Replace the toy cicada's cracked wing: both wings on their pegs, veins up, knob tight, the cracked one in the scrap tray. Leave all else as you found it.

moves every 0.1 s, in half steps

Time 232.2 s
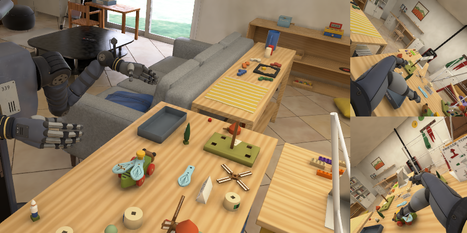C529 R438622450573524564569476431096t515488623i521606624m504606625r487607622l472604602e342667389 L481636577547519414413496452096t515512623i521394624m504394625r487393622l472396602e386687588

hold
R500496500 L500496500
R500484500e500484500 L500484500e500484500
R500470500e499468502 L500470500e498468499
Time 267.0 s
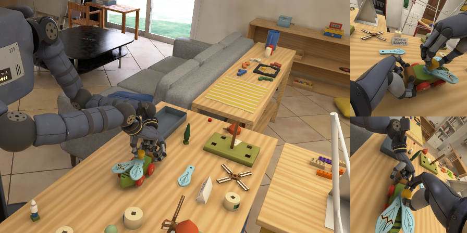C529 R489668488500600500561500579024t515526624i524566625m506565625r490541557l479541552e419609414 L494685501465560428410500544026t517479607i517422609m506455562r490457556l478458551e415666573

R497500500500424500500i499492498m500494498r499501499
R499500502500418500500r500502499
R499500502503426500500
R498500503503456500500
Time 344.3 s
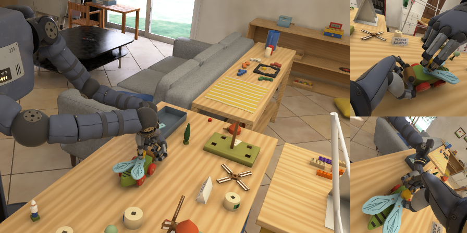C529 R490668490500600501505499600037t515521624i524572626m506573625r490540566l478540559e423613427 L495685501464560429411500545026t516481607i517423608m506455563r490457556l478458551e422659586

R499500502
R498500499500498500500
hold
hold
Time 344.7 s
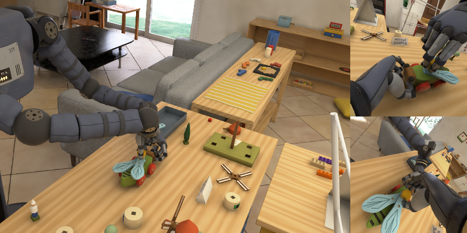C529 R490668489500600501503499600037t515521624i524572626m506573625r490540566l478540559e423613429 L495685501464560429411500545026t516481607i517423608m506455563r490457556l478458551e422659586

hold
hold
R500500497
hold
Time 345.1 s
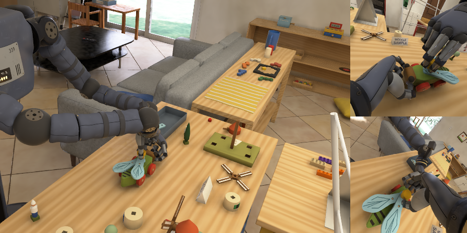C529 R490668489500600500503500600037t515521624i524572626m506573625r490540566l478540559e423613429 L495685501464560429411500545026t516481607i517423608m506455563r490457556l478458551e422659586

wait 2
Rt500505500i500494500m500495500
hold
Ri500494500m500495500
R500500500500502500500t500499500i500494500m500495500
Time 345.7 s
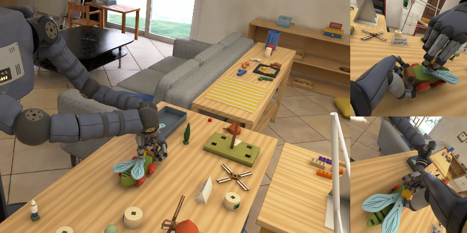C529 R490668489500600500503500600028t515524624i524567626m506568625r490540566l478540559e423613428 L495685501464560429411500545026t516481607i517423608m506455563r490457556l478458551e422659586

Ri500494500m500495500
R498500499500504500500i500499500m500495500
R498500499500508500500t500502500i499497499m500499500e500492487
R500500497499516502500t501510498i499494498m500497498r500500499e495492481
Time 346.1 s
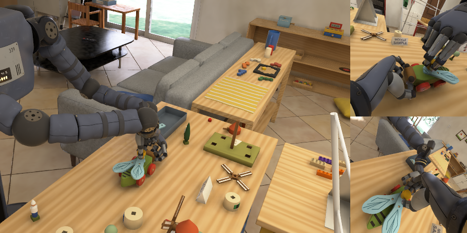C529 R490668489500600501506499600027t515522624i524564626m506564626r490540566l478540559e423613427 L495685501464560429411500545026t516481607i517423608m506455563r490457556l478458551e422659586

R501500498497540500500t502517496i499490497m500494497r500500497l500500498
R501500498497566500500t502518496i499489497m500492497l501500497
R500500497498576499500t502519495i498489497m499492497r500500497
R500500497500576500500t503519495i497488497m499491497r500500497l501501498
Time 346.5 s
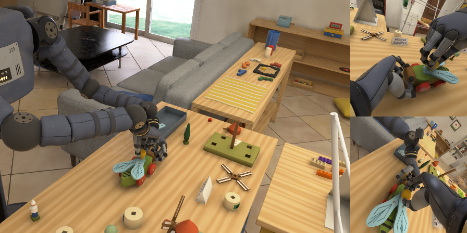C529 R490668489500600499546501589024t514525624i525564626m506564625r490540563l479540557e420610418 L495685501464560429411500545026t516481607i517423608m506455563r490457556l478458551e422659586

R498500499500572500500i497488496m499491496l501500498e491492476
R499502502500574500500r500500497l500500498e489524489 Lt501486496
R499502502500582500500l500500498e487558507
R498500499499590502500r500501497l500500498e492564527
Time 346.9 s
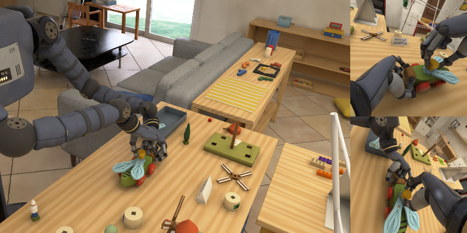C529 R490668489500600500587500550024t514525624i524563626m506564625r490540560l479540554e418615415 L495685501464560429411500545027t516481607i517424608m506455563r490457556l478458551e422659586

R500502497499598502500
R500502500497606500500r500501498l500501498e519516560
R499500502497610500500
R499502502499612502500e531492591
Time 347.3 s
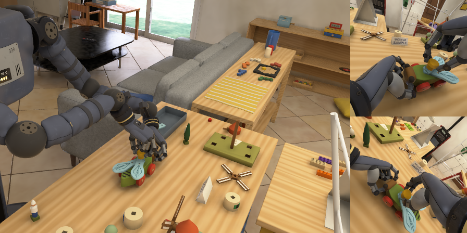C529 R490668489500600500597500476024t514525624i524563626m506564625r490541557l478541552e420621427 L495685501464560429411500545027t516481607i517424608m506455563r490457556l478458551e422659586

R499502502499612502500m500492497r500501499l500501499e535466600
R497502500498610503500e530464609
R496500502498580503500
Rr499501499
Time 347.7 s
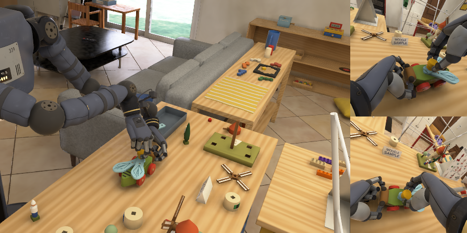C529 R490668489501600501559500419024t514525624i524563626m506564625r490542556l478542551e426616446 L495685501464560429411500545027t516481607i517424608m506455563r490457556l478458551e422659586

R496500502499508502500
Re502492504
hold
hold
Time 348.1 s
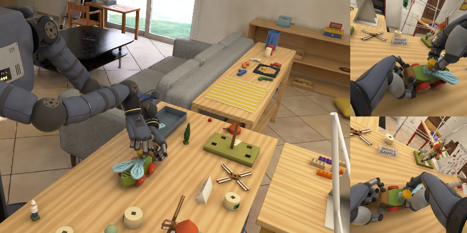C529 R490668489500600500552500415024t514525624i524563626m506564625r490542556l478542551e426615447 L495685501464560429411500545027t516481607i517424608m506455563r490457556l478458551e422659586

R499502502
hold
Rt503518495i498489497m500493497r500501500
Rt502508499i499495499m500497499
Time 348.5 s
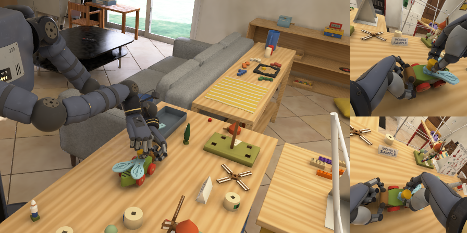C529 R490668489500600500552500415024t514525624i524563626m506564625r490543556l478542551e426615447 L495685501464560429411500545027t516481607i517424608m506455563r490457556l478458551e422659586

R499500502502498501500t500499500i500501500m500501500r500499500
R499500502500492500500t500498500i500501500m500501500r500499500
R500502500500482500500t500497500i500502500m500503500
R500500500500454500500t500496500i500503500m500503500
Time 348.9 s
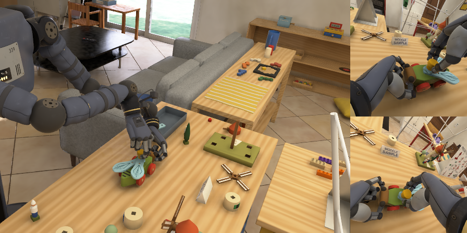C529 R490668489500600500558500419028t514523624i524566626m506567625r490542556l478542551e426615445 L495685501464560429411500545027t516481607i517424608m506455563r490457556l478458551e422659586

R501500498500418500500i499508499m500506500r500499502l500499501
R500498497503396500500t501499500m500505500r500499506l501498505e487486399
R500498497503390500500i500504499r500499506l500499504
R498498499503390500500r500499503l501498504e477482412
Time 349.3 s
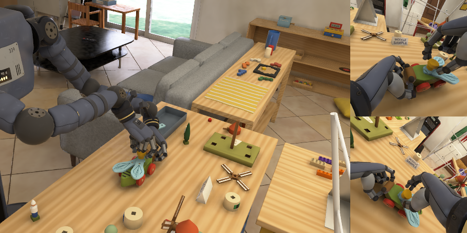C529 R490668489500600500597500476037t515521624i523573625m506572625r490541561l478540555e423613426 L495685501464560429411500545027t516481607i517424608m506455563r490457556l478458551e422659586

R500500500502392501500i500499500r500500502l501498503
R500500500501402498500r500500502l501499503e483476447
R501498498503416500500r500500502
R501496498503424500500r500500502e497484485
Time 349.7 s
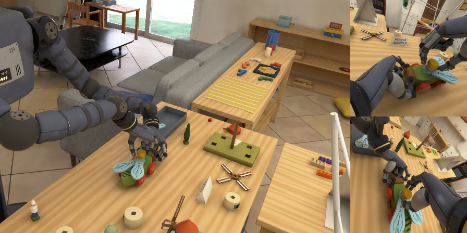C529 R489669489500600499591501541037t515521624i524573625m506573625r490540563l479539558e419608415 L495685501464560429411500545027t516481607i517424608m506455563r490457556l478458551e422659586

R503496500503428500500r500500502l500500501
R503498500501430498500r500500502l500500501
R500500500501430498500l500500501
R500500500501424498500
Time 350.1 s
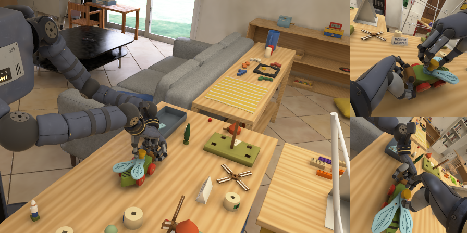C529 R490668489500600499558501581037t515521624i523573625m506573625r490540566l479539559e420610416 L495685501464560429411500545027t516481607i517424608m506455563r490457556l478458551e422659586

R500500500502418501500
R499500502502422501500
R499498502501450498500
hold
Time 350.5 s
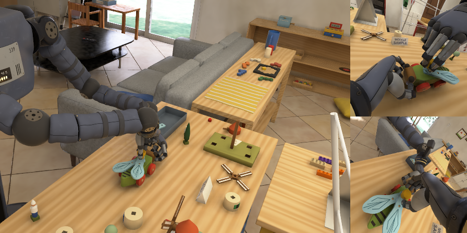C529 R490668489499600500507500600037t515521624i523573625m506573625r490540566l479539559e423613428 L495685501464560429411500545027t516481607i517424608m506455563r490457556l478458551e422659586

R500500497
R500500497500500500500
hold
hold
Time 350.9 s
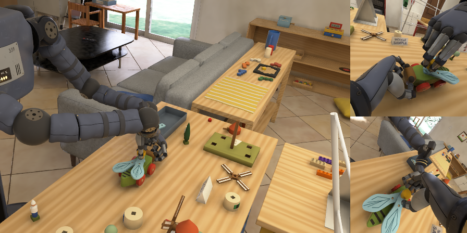C529 R490668489500600500503500600037t515521624i523573625m506573625r490540566l479539559e423613428 L495685501464560429411500545027t516481607i517424608m506455563r490457556l478458551e422659586

hold
hold
Rt500504500i500497500m501496500
R500502500t500505500i500496500m501495500
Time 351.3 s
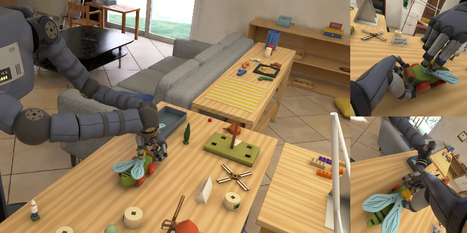C529 R490668489500600500503500600036t515522624i523572625m506572625r490540566l479539559e423613428 L495685501464560429411500545027t516481607i517424608m506455563r490457556l478458551e422659586

Ri500496500
Rt500504500i500496500m500495500
R499500502500502500500t500499500i500496500m500495500
R499500502500504500500i500496500m500495500
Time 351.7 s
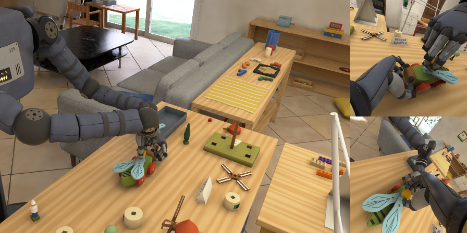C529 R490668489500600500504500600027t515524625i524567625m507566625r490540566l479539559e423613428 L495685501464560429411500545027t516481607i517424608m506455563r490457556l478458551e422659586

R498500499500508500500i500496500m499500500
R498500499500516500500t500502500i500501500m500499500
R500500497500542500500t501510498i500498499m500496498r500500499l500500499e488492456
R500500497497566500500t502515497i499494498m500492497r500500497l501500497
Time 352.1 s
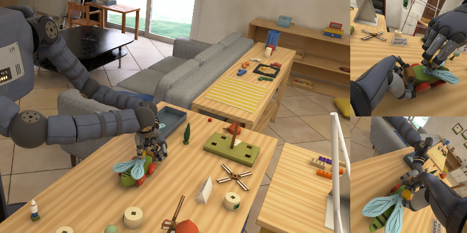C529 R490668489500600500514500599028t514523625i524566625m506565626r490540566l479539559e422613423 L495685501464560429411500545027t516481607i517424608m506455563r490457556l478458551e422659586

R498500499497576500500t502512498i499495499m499493498
R500500500500574500500t502512497i499493498m499492497r500500497l501501497
R499500502501570498500t502514496i499493498m500491497r500500497l501501497e494478475
R499500502500570500500t502516496i499492498
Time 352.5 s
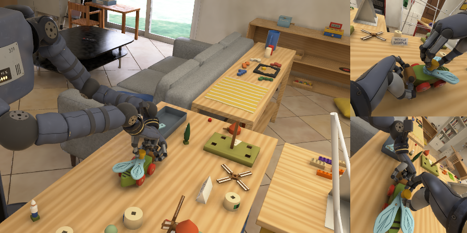C529 R490668489500600499568500573024t514526624i524565625m506564625r490540562l479540555e419607415 L495685501464560429411500545027t516481607i517424608m506455563r490457556l478458551e422659586

R497500500500572500500t503517496i499492498r500500497l500500498
R499500502500576500500t503519495i498491498m499490496l500500498 Lt502485496
R499500502499580502500r500501497l500500498
R499500502499592502500i498491497l500501498
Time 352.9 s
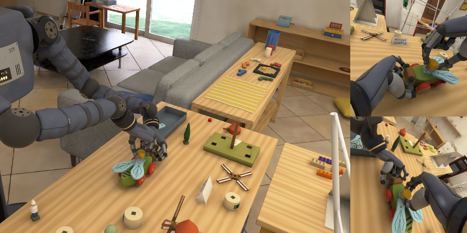C529 R489668489500600500596500526024t514526624i523565625m506564625r490540559l479540553e420607417 L495685501464560429411500545027t516481607i517424608m506455563r490457556l478458551e422659586

R499502502499606502500t504518495r500501498
R499500502499612502500e526516585
R499500502497612500500
R500500503497612500500r499501499l500501499
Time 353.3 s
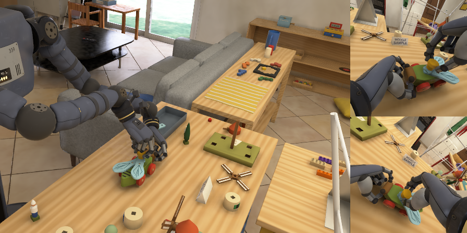C529 R490668489500600501586500449024t514526624i523565625m506564625r490541557l479541552e425611433 L495685501464560429411500545027t516481607i517424608m506455563r490457556l478458551e422659586

R498500503499602502500e513510605
R496500502498562503500
hold
hold
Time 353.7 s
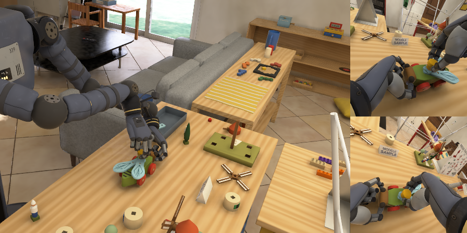C529 R490668489500600500553500415024t515526624i523565625m506564625r490542556l478542551e427612447 L496685502464560429411500545027t516481607i517424608m506455563r490457556l478458551e422659586

hold
hold
hold
hold
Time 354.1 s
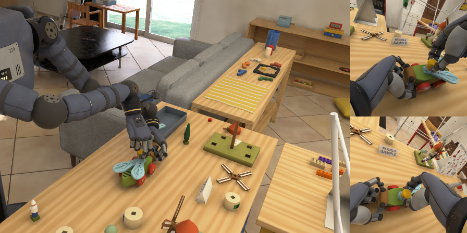C529 R490668489500600500553500415024t515526624i523565625m506564625r490542556l478542551e427612447 L495685501464560429411500545027t516481607i517424608m506455563r490457556l478458551e422659586

Rt502516496i499492498m500492497r500501499
R499500502500498500500t501507499i500497499m500497499r500501500
R499500502500490500500t500499500i500501500m500501500r500499500
R499500502501476498500t500498500i500502500m500502500r500499500
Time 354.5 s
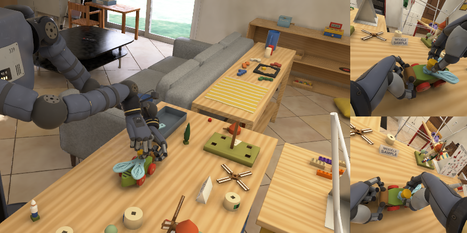C529 R490668489500600499556500417025t515526624i524567625m505565626r490542556l478542551e427612446 L495685501464560429411500545027t516481607i517424608m506455563r490457556l478458551e422659586

R500500500503442500500t500497500i500502500m500502500
R500500500502410501500t500496500i500503500m500503500
R500500497500394500500i500504500m500506499r500499502l500499503e478506403
R500500497501390498500m501506499r500499506
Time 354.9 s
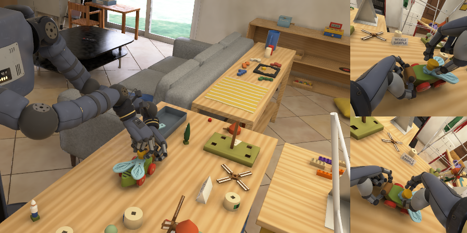C529 R490668489499600499593500462033t515522624i524570625m505570625r490541556l478541551e424612430 L495685501464560429411500545027t516481607i517424608m506455563r490457556l478458551e422659586

R500500497503390500500m501504500r500499505l501498506
R498498499503394500500m501501500l500499504e478484433
R500498500503406500500m500499500r500500502l500500503
R501498498503418500500m500499500r500500502l500500502
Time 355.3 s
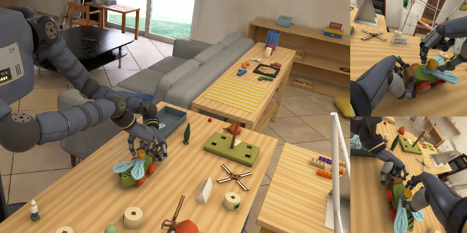C529 R489669490499600499592501538037t515521624i524572625m506573625r490540562l478540557e419610416 L495685501464560429411500545027t516481607i517424608m506455563r490457556l478458551e422659586

R502498497503424500500r500500502
R503498500501428498500r500500502l501500502
R501500498500430500500r500500502
R500500500500428500500r500500502l501500501
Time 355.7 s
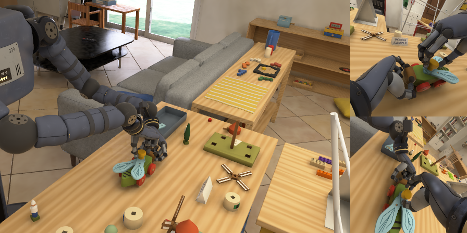C529 R490668489500600499559501581037t515521624i524572625m506573625r490540564l479540559e419611416 L495685501464560429411500545027t516481607i517424608m506455563r490457556l478458551e422659586

R500500500501422498500l500499501
R500500500501418498500r500500501
R499500502503432500500
R498500503502464501500
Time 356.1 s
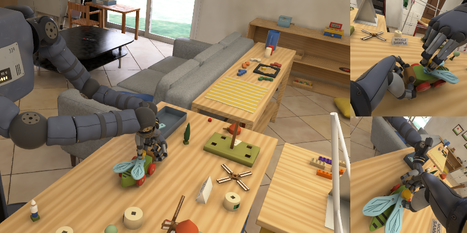C529 R490668489500600500513500599037t515521624i524572625m506573625r490540566l478539560e423614427 L495685501464560429411500545027t516481607i517424608m506455563r490457556l478458551e422659586

R498500499500488500500
R500498497
hold
hold
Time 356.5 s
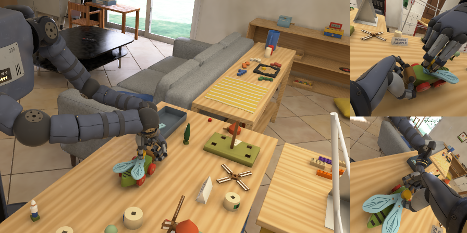C529 R489668489500600501503499600037t515521624i524572625m506573625r490540566l478539560e423614429 L495685501464560429411500545027t516481607i517424608m506455563r490457556l478458551e422659586

hold
hold
hold
Rt500503500i500497500m500497500
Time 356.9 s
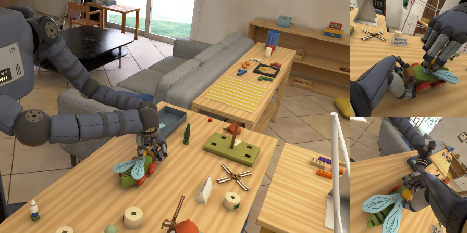C529 R490668489500600500503500600037t515521624i524572625m506573625r490540566l478539560e423614429 L495685501464560429411500545027t516481607i517424608m506455563r490457556l478458551e422659586

R500500500t500505500i500496500m500495500
Ri500496500
R500500500500502500500t500504500i500496500m500495500
Rt500499500i500496500m500495500
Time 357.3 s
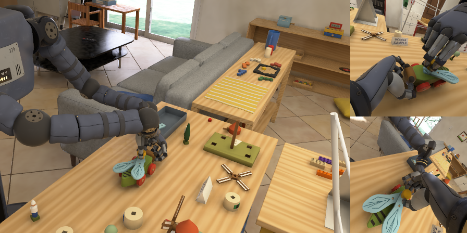C529 R490668489500600500503500600028t515524624i524568625m506568625r490540566l478539560e423614429 L495685501464560429411500545027t516481607i517424608m506455563r490457556l478458551e422659586

R500500500500504500500i500496500m500495500
R500500500500508500500i500495500m500501500e499492489
R498500499498516499500i500495500m500501500e496494479
R500500497497542500500t501509498i499498499m500496498r500500499l501500499
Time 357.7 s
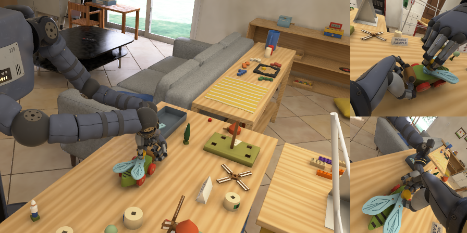C529 R490668489500600500510500600028t515522624i524564626m506566625r490540566l478539560e423613426 L495685501464560429411500545027t516481607i517424608m506455563r490457556l478458551e422659586

R500502497499568502500t501514497i499495498m500492498r500500497l501500497
R500502497500578500500t501511498i499496498m500494498e484480445
R500500497500578500500t501511498i499494498m499494498r500500497l501500497
R500500500500576500500t501513497i499493498m499493497r500500497l501501497e488502476
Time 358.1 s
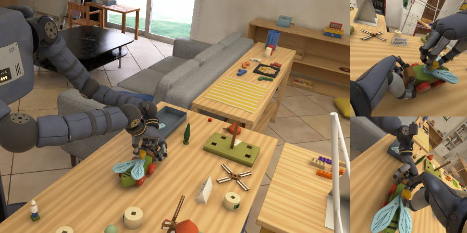C529 R490668489500600499559501580025t515525624i524564625m506565625r490540563l479539557e419609415 L495685501464560429411500545027t516481607i517424608m506455563r490457556l478458551e422659586

R499502502500578500500t502515496i498492498m499492497e486542495
R500502500500586500500t502517496i498491498m500491497r500500497l500500498e486562512
R501500498500596500500t503519495i498491497m500490496r500501497l500500498
R501502498499604502500t503518495l500500498
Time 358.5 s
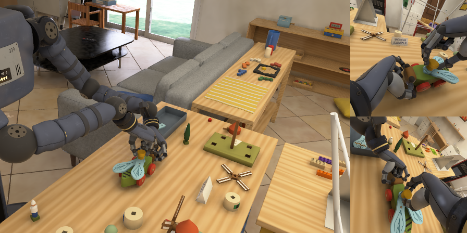C529 R490668489500600500595500530024t514526624i524564625m506565625r490540559l479539554e417619417 L495685501464560429411500545027t516481607i517424608m506455563r490457556l478458551e422659586

R500502500499610502500r500501498l500501498
R500502500497612500500r500501498e524514587
R499502502498612503500e534478594
R497502500498612503500e536460601
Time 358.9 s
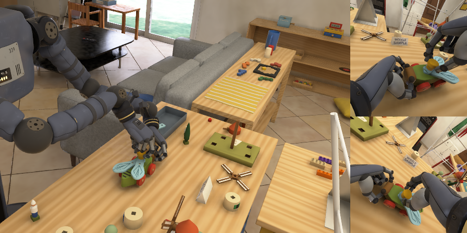C529 R490668489500600501587501451024t515526624i524564625m506565625r490541557l479540552e422620433 L495685501464560429411500545027t516481607i517424608m506455563r490457556l478458551e422659586

R497502500496604502500t502518495r499501499l500501499e525464599
R496500502497566500500
R496500502499524502500 L500498500
hold
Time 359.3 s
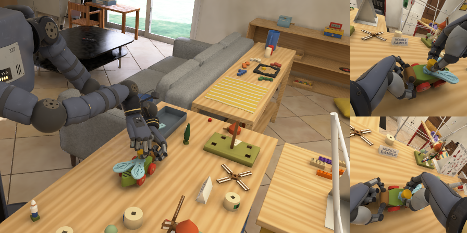C529 R490668489501600500553500415024t515526624i524564625m506565625r490542556l478541551e426616447 L495685502464560429411500545027t516481607i517424608m506455563r490457556l478458551e422659586

hold
hold
hold
hold
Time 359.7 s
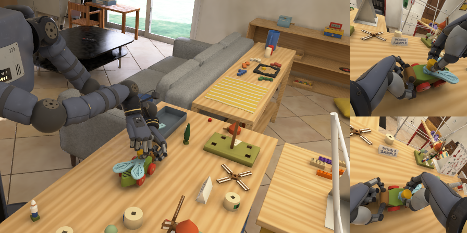C529 R490668489500600500553500415024t515526624i524564625m506565625r490542556l478541551e426615447 L495685501464560429411500545027t516481607i517424608m506455563r490457556l478458551e422659586

Rt501515496i499492498m500491497r500501500
R500502500500496500500t500506499i500497499m500496499
R499502502500490500500t500499500i500501500m500501500r500499500
R499500502500476500500t500498500i500502500m500502500r500499500
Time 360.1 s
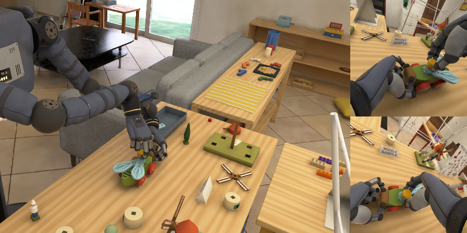C529 R490668489500600500555500417025t515525624i524565625m506566625r490543556l478541551e426615447 L495685501464560429411500545027t516481607i517424608m506455563r490457556l478458551e422659586

R500500500502442501500t500497500i499503500m500503500e496492439
R501500498502408501500t500496500i500503500m500504500
R500500497501394498500t500498500i500503500e483484397
R498498499501390498500i500503500m500503500r500500502l500499501
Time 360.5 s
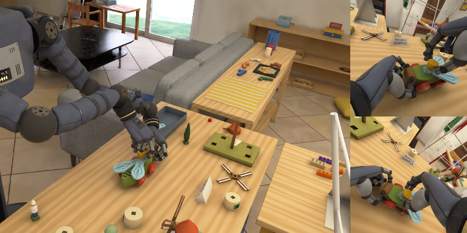C529 R490669489500600500593500462033t515522624i524569625m506570625r490542556l478541551e424613430 L495685501464560429411500545027t516481607i517424608m506455563r490457556l478458551e422659586

R498498499502388501500i500503500m500502500r500500504l500499503
R500498500503392500500m500502500r500499503e478478430
R501498498503406500500r500499506l501499506e486466452
R501496498503418500500t500499500
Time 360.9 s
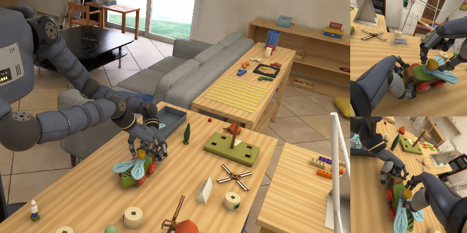C529 R489669489499600499592501539036t515522624i524572625m506572625r490541561l478540555e420608416 L495685501464560429411500545027t516481607i517424608m506455563r490457556l478458551e422659586

R503498500503426500500r500500504l500500503
R503498500501428498500r500500502l500500502
R501498498501428498500r500500502
R500498500501428498500
